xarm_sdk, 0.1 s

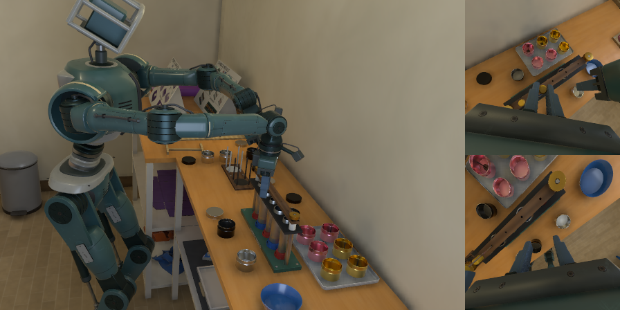R 608 -226 226, 1 0 -100, -11 -99 0, 42. L 619 -97 268, 52 -22 -83, -39 -92 0, 15. Base. Camera 572 -1333 830, -6 91 -41, 99 10 9
right.set_servo_cartesian([607.5, -226.4, 226.1, 180.0, -0.5, -6.1])
right.set_gripper_position(324)
left.set_servo_cartesian([619.3, -96.7, 268.0, 179.9, -34.2, -22.8])
left.set_gripper_position(112)
base.move(0.0, 0.0, 0.0)

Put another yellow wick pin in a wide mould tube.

left.set_servo_cartesian([618.3, -96.5, 232.0, 179.8, -34.2, -22.8])
left.set_gripper_position(0)
base.move(0.1, -0.2, 0.0)
